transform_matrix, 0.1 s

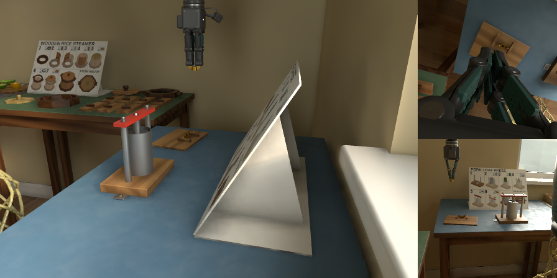R 645 361 249, 0 0 -100, -16 -99 0, 3. Base. Camera 739 -646 329, -5 95 -32, 100 5 0
matrix: 0.988 -0.156 -0.001 0.645 -0.156 -0.988 0.005 0.361 -0.001 -0.004 -1.000 0.249; gripper: 0.003
base: 0.000 0.000 0.000

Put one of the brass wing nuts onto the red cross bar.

matrix: 0.986 -0.165 -0.001 0.642 -0.165 -0.986 0.004 0.352 -0.001 -0.004 -1.000 0.248; gripper: 0.000
